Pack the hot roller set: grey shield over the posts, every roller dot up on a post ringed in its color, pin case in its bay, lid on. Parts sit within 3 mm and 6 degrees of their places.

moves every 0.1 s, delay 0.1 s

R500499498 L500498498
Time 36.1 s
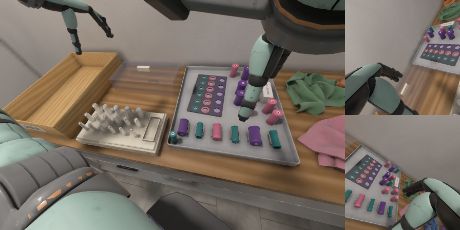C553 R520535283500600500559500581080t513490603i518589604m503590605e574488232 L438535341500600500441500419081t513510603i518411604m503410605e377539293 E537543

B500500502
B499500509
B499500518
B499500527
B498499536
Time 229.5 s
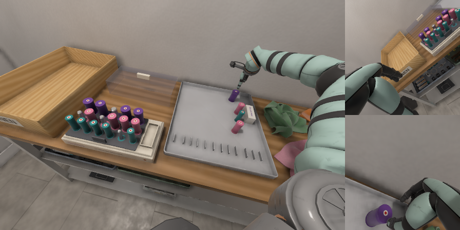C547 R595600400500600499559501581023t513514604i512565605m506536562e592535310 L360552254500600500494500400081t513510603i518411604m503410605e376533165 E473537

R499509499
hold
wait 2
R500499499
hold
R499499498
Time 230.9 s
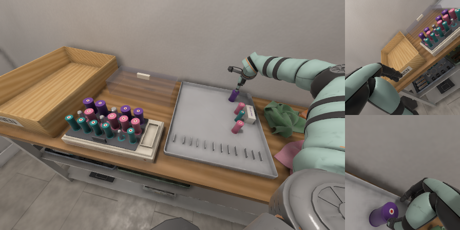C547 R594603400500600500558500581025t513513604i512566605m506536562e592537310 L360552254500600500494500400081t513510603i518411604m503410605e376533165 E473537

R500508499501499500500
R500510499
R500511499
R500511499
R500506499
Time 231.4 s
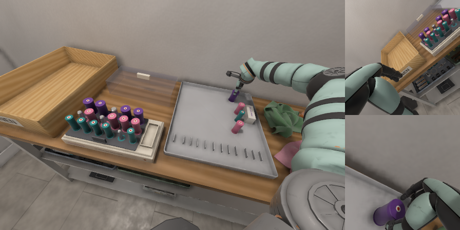C547 R594609400500600500557500582030t513510604i513569605m506536562e592539311 L360552254500600500494500400081t513510603i518411604m503410605e376533165 E473537

hold
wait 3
Rt500504500i500497500
Rt500506500i500495500
Rt500506500
Rt500505500i500495500
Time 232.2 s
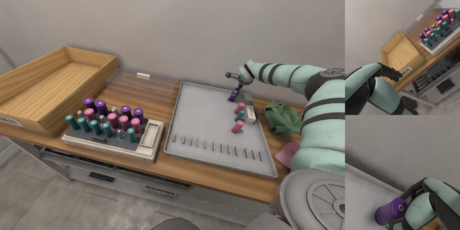C547 R594610400500600500557500582025t513514604i513566605m506536562e592539311 L360552254500600500494500400081t513510603i518411604m503410605e376533165 E473537

Rt500504500i500495500
Rt500504500i500495500
Rt500502500i500498500
Rt500506499i500494499m500500499
Rt501510498i501490498m500500497
Rt501510498i501490498
R500496499t500512498i501488498m500500497
R500487499m500500497
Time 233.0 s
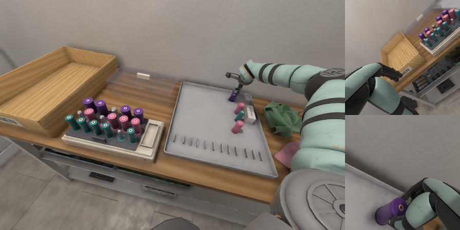C547 R594610400500600500557500582019t513517604i513562605m506536559e592539311 L360552254500600500494500400081t513510603i518411604m503410605e376533165 E473537

R500475499
R499461498t501511498m500500497e501484496
R498451497
R491449495
R482452492m500500498
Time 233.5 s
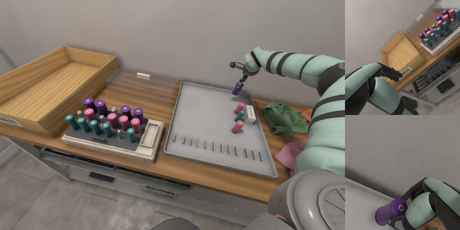C547 R593592400500600501557499582019t512517605i512562605m506536555e594531307 L360552254500600500494500400081t513510603i518411604m503410605e376533165 E473537

R470462488499499500500
R459474484499498500500
R453486482m500501499
R450494481500499500500
R450497480500498500500
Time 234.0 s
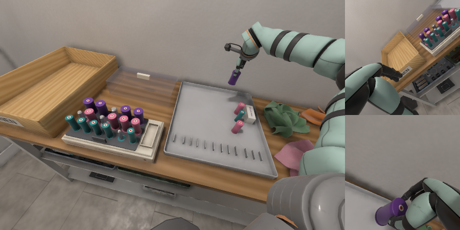C547 R573577392501600501556499583019t512517605i512562605m506537553e594525306 L360552254500600500494500400081t513510603i518411604m503410605e376533165 E473537

R450499480
R449499480499498501500e482491510
R449499480e480492511
R450499480499498500500e478495513
R450499480e475493513
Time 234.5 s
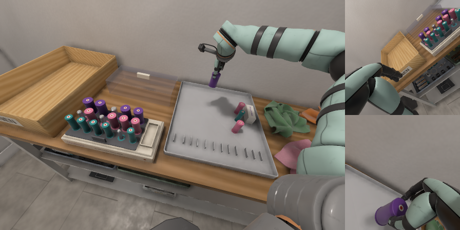C547 R545576382500600500553499585019t512517605i512562605m506537553e586521310 L360552254500600500494500400081t513510603i518411604m503410605e376533165 E473537

R450499480500498501500e473494513
R451499481
R451498481500498500500
R451498480
R451499480499498501500
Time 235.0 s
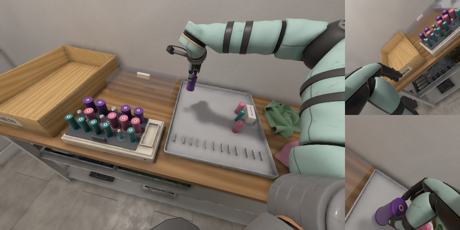C547 R517576371501600501550499587019t512517605i512562605m506537553e569518317 L360552254500600500494500400081t513510603i518411604m503410605e376533165 E473537

R451498481
R451498481500498500500
R451499481
R452499480500498501500
R452498480500498501500
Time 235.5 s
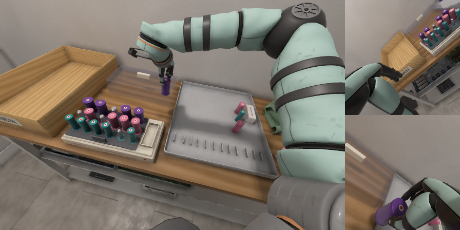C547 R489576361501600500548499588019t512517605i512562605m506537553e547516320 L360552254500600500494500400081t513510603i518411604m503410605e376533165 E473537

R452498481
R452498481500498501500
R452498481
R452499481500498500500
R454499482
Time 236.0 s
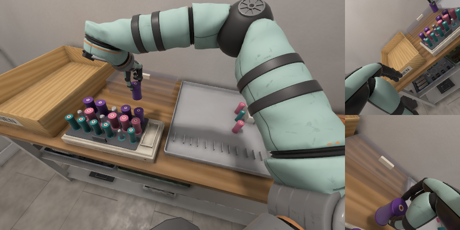C547 R462576350501600500545500589019t512517605i512562605m506537553e521517315 L360552254500600500494500400081t513510603i518411604m503410605e376533165 E473537

R458499483501498501500
R471503488
R485507493
R495505497e492512500
Re499508502
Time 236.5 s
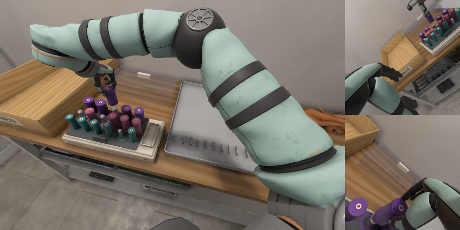C547 R445579344501600500543499590019t512517605i512562605m506537553e508522310 L360552254500600500494500400081t513510603i518411604m503410605e377533165 E473537

hold
hold
hold
hold
R503498500
